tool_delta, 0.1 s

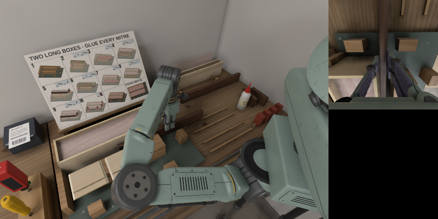R 10 610 511, -1 100 -1, 48 0 -88, 18. Base. Camera 693, -1 71 70, 100 1 0

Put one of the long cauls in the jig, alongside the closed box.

R500500503500501500512 B500500500
